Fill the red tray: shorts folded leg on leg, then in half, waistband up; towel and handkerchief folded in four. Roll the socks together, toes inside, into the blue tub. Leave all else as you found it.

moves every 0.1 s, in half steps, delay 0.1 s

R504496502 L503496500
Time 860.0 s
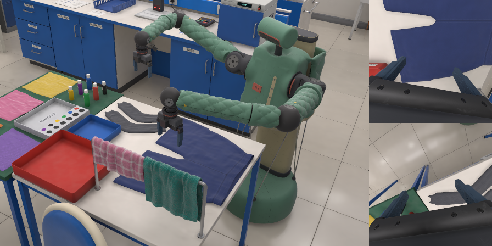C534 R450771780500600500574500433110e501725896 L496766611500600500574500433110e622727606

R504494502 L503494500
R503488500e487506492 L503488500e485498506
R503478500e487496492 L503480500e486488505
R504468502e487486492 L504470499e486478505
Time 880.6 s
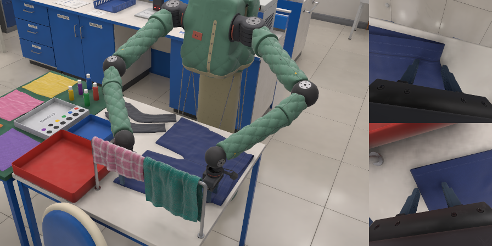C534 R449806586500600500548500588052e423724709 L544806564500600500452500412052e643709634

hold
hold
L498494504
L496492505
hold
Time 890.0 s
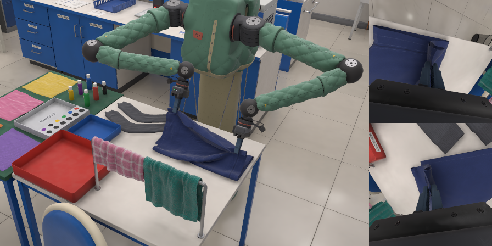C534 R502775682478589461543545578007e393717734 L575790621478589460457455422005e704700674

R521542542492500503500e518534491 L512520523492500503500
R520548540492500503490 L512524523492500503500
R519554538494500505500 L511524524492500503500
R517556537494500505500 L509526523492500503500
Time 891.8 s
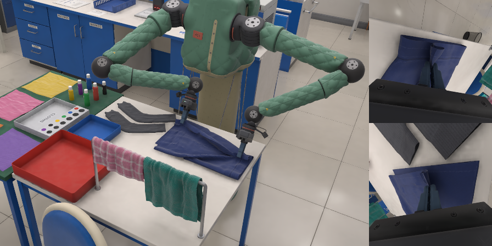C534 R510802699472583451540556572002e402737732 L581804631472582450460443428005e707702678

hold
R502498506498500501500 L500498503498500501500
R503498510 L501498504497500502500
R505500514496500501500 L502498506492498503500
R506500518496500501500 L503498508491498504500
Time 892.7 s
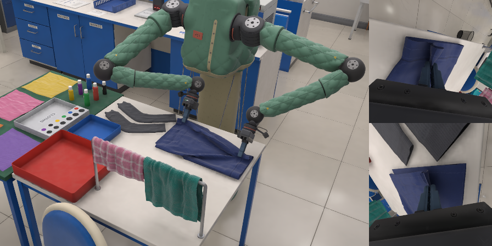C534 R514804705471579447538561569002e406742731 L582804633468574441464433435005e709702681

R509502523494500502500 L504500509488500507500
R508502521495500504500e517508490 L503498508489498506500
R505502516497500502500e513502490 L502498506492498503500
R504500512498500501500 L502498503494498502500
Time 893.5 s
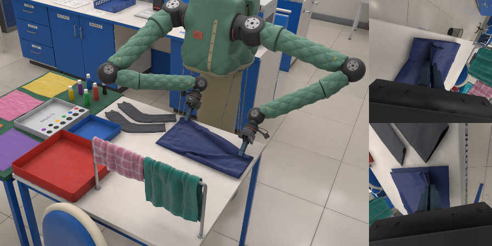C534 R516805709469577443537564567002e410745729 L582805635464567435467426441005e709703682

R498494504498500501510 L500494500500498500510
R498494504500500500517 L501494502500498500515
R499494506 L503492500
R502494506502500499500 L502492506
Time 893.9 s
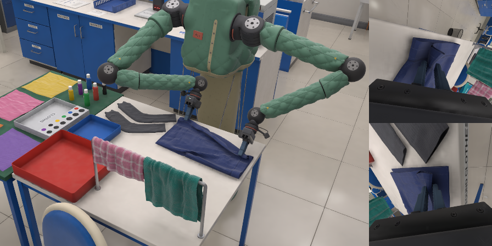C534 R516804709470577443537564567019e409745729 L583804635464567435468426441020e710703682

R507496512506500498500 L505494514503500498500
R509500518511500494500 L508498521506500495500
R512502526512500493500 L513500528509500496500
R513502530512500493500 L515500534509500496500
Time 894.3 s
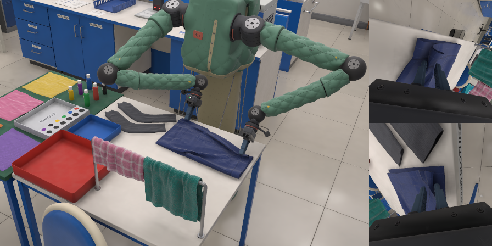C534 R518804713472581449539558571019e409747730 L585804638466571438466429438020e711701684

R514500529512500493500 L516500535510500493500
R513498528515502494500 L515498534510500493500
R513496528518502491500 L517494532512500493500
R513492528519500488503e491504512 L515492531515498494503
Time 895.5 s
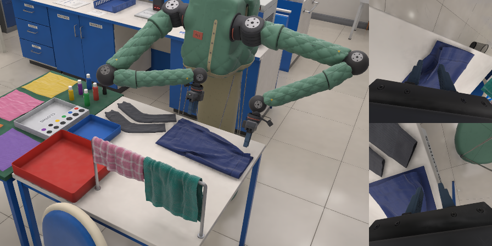C534 R523798720486597478559526576035e406750736 L590798648480589460471455415036e714696688

R504472489508514491500e494476489 L499472496516488498500
R503468488508514491504 L501468494516486498504
R502466486508514491500 L501466494516486498500
R502464483508512491504e494472489 L500462493513488498504
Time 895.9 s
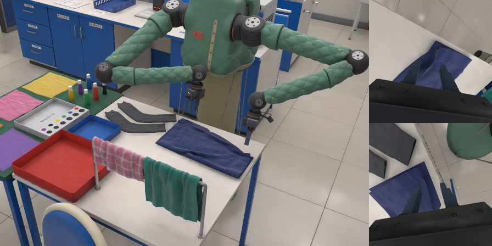C534 R524791716491599487569515570048e405746735 L591791646485594470480468407049e714695688

R503468480508512491500e495468486 L500468493512490499500
R502470479507510492500 L498470491512490499500
R499476486505508496500 L498476494509492498500
R498482491503506498500 L498482497504494499500
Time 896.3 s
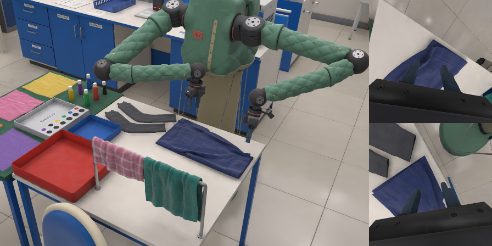C534 R525786712495600492574509566048e404742733 L590786644488596476486474404049e714695687

R499490496 L500490500503498500500
L500494503
hold
hold
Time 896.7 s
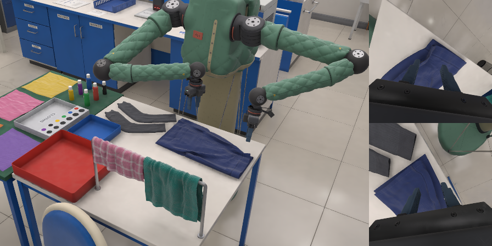C534 R525785711495600492575509565048e403741733 L590785644487597477487476404049e714695687

R498498501500504500503 L495498504500496500503
R498498497500510500507 L491498504502492499507
R494498492500518497500 L484498509503488500500
R493500490500524497505 L478498511504484499505
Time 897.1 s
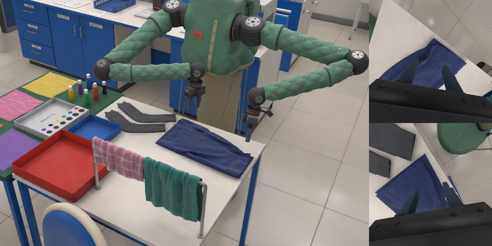C534 R524785710496600493580508560055e403743734 L589785644489597478492477403056e712696685

R492500489500530497500 L475500513506482498500
R492500486499534498505e498496501 L472500513507478500505e469510458
R492502486500536497500e497492500 L471502514507476500500
R492504486500534497505 L472502513507476500505
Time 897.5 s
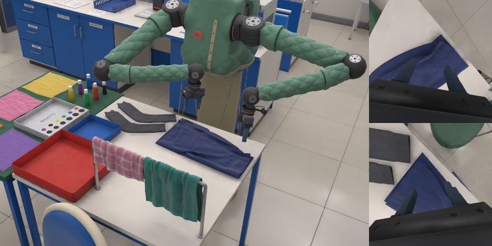C534 R523785707496600494592506539065e403743735 L583786646492598481507482402066e707698678

R490506487500536497500 L472506516507476500500
R492504489502536499505 L474504515507478500505
R494506489502536499500 L475506513507478500500
R494508489500534497505 L475506513507478500505
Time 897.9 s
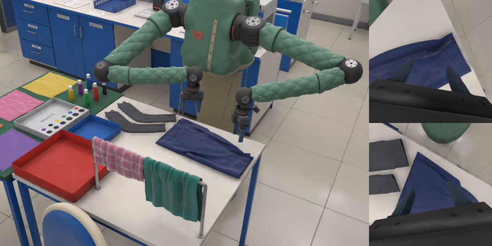C534 R521787704496600497599504513075e403748738 L577788649496599486524487404076e701701671

R493510490500534497500e494496505 L478508514507476500500
R493512490500534497505e491476494 L477510512507476500505
R496512491500536497500e494490499 L477510512507478500500
R495514494500536497505 L477512512507478500505
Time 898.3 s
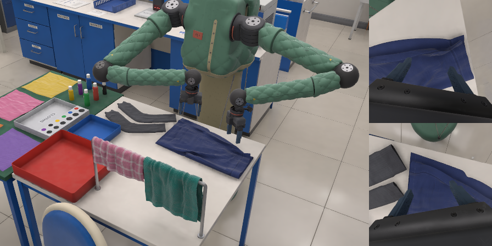C534 R520791701498600499599502483090e402746738 L572791652498600492542493410091e695704665

R495514494500536497500 L480514513507476500500
R495514494500534497506 L480516513507476500505
R495516494500534497500 L480516513506478501500
R494518495499534498503 L480518513504478499504
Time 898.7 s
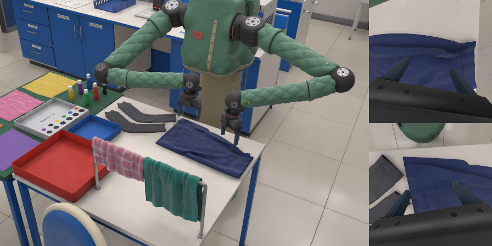C534 R519794699499600500592501461096e402752742 L568794654499600496556497417096e690707661

R495524496499534498500 L480520513506478498500e469516475
R496526495500532497500 L481524512507478500500e472514479
R498536497502524499500 L483534510503482500500e477518482
R496542498500516500500 L490544510500488500500
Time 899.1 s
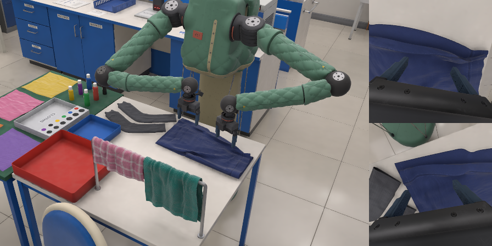C534 R518800698500600500581500442099e403758746 L564800655500600500568500427100e685710657

R498540501500510500500 L493540508500492500500
R498526501498506501500 L494526505
R501514502 L496512505500498500500
hold
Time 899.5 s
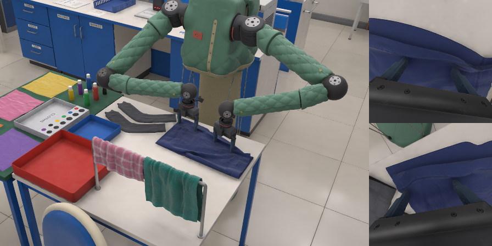C534 R518807697500600500578500437099e404762749 L563807656500600500571500429100e683714656

hold
hold
R501496504
R502498506 L504498505
R504498509 L507498510
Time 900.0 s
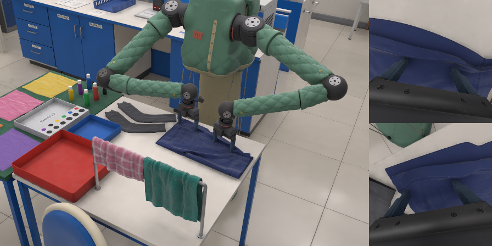C534 R518807698500600500578500437099e404762749 L563807657500600500571500429100e683714656

R507498512e502498496 L508498511
R509498516 L511496514
R509498516 L510496517
R510498517 L510498517
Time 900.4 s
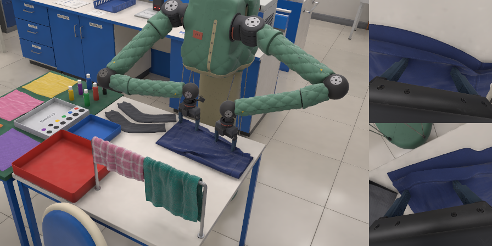C534 R520807700500600500578500437099e405763748 L566807659500600500571500430100e685713658

R510498517 L512498516
R510498517 L512498516
R510498517 L512498516
R509498516 L511498514
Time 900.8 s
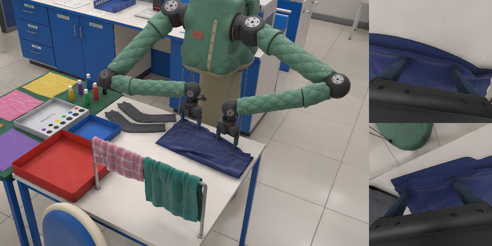C534 R522807703500600500578500437099e406764748 L568807662500600500571500429100e687713660

R507498512 L510498513
R507498510 L507498510
R505498506 L503498508
R502498506 L502498506
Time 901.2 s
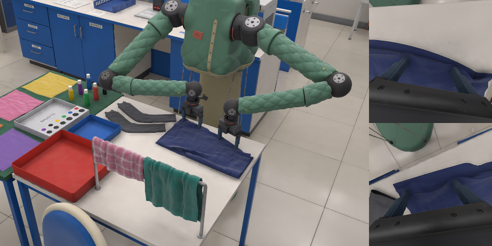C534 R524807705500600500578500437099e407765748 L570808664500600500571500429100e689713661

hold
R500498503
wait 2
R502498506 L501498504
R504498509 L503498508
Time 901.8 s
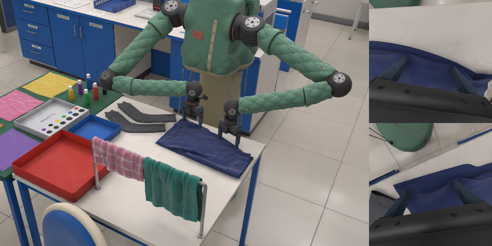C534 R524807705500600500578500437099e407765748 L570808664500600500571500429100e689712661

R507500512 L506496511
R510500513 L508496511
R512498516 L510498513
R510498517 L510498513
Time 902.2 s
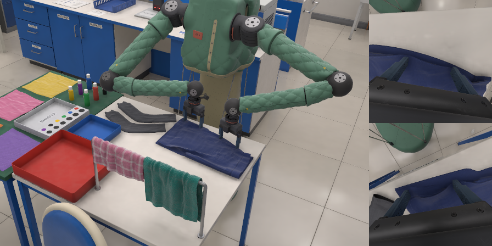C534 R526808708500600500578500438099e408767748 L572808666500600500571500429100e691712663

R510498517 L510498513
R508498514e504500495 L510498513
R508498511e504500495 L508498511
R507496510e505500494 L507496510
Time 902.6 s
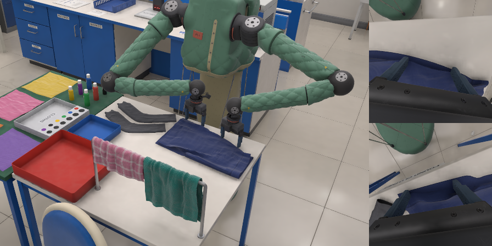C534 R528808710500600500578500437099e409767748 L574808668500600500571500429100e693711664

R504492509 L506490508
R503488508 L505486506
R502488506 L504486505
R501490504 L501490504
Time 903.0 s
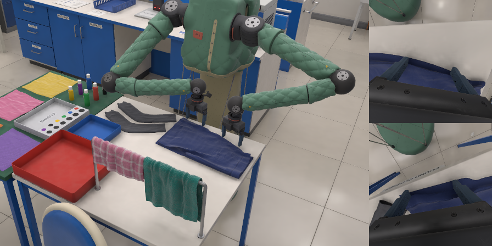C534 R529806712500600500578500437099e410767747 L575806669500600500571500429100e694710665

hold
L500496503
hold
hold
R502486499499500498497 L499486498498498501497
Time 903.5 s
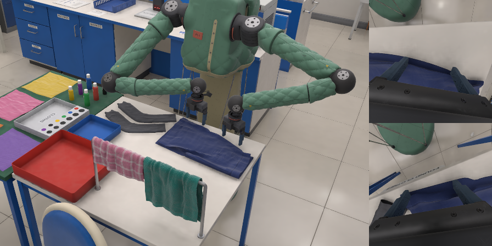C534 R529806712500600500578500437099e410767747 L576805669500600500571500430100e694710666

R505474494497498500500 L498474491498496501491
R509458488495496504500e506466458 L500458483500494500500
R511446482494494505486e504432432 L498446474500492500492
R517440472494492505500e509428428 L499442466500490500500
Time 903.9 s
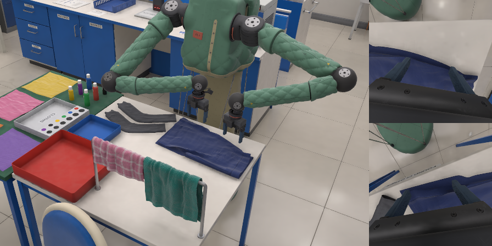C534 R531798709498600497580499440082e411760739 L575798665500600500574500433083e696707667

R521444467492490503494e518426430 L499444458500490500494
R524458465494492505500e526442438 L497458452503490500500
R527472460495494506495e532446439 L497472450506490501494
R531482457498496507500e538456444 L498480447506492501500
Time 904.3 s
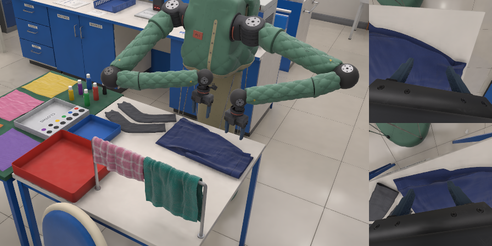C534 R536789701495600492583500444071e416747725 L575789655499600502579502438071e697704667

R533484453498496507494e542462446 L499482441506492501495
R537486453498496507500e545442439 L499486438507492500500
R539486449498496507495e549436439 L500488436507492500495
R541486445498496507500e555456449 L502488432507492500500
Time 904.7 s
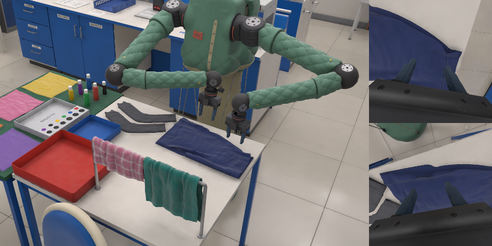C534 R544786689489599491585504447060e426735712 L575787641499600508582505443061e695703665

R546490441498496507495e559476456 L502488426507492500495
R550490436495496506500e566482458 L501488424506492501500
R550492436496496505496e564484462 L501492424506492501496
R546494441498496507500 L501494427506492501500
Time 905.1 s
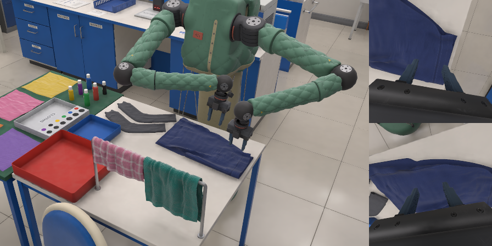C534 R554785675485598489586507449051e439730703 L575785624498599513586508449052e691703662

R541494447 L500494436506494501500e471502474
R532496459498498504500 L500494453504496499500
R520496473497498502500 L501494467503496500500
R510496487 L501496484500498500500
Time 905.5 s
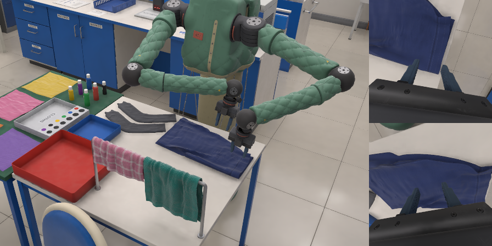C534 R562785665481597487586510451051e448728698 L576785612497598517588511453052e688703658

hold
hold
hold
R509498496 L498496501500500500500
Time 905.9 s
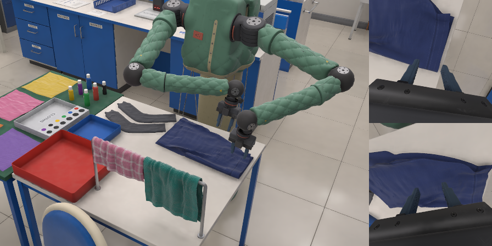C534 R562785665482597487586510451051e449728698 L576785612497599517587511453052e688703658

R519498486 L498498497
R531500477 L498500494503500500500
R540502470 L500502493
R547504463e561498482 L498504491503500500500
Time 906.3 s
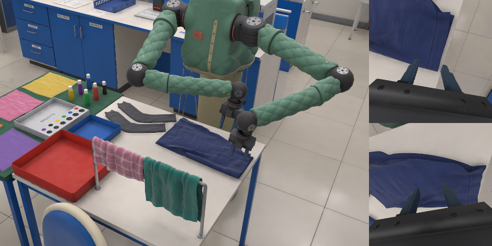C534 R568785660481597487586510451051e455728696 L576786610497598518587511453052e687703658

R551506457e566496481 L497506492504500499500
R549510456 L498510491
R546514458500500500500 L498514491504500499500
R543516461 L498518491
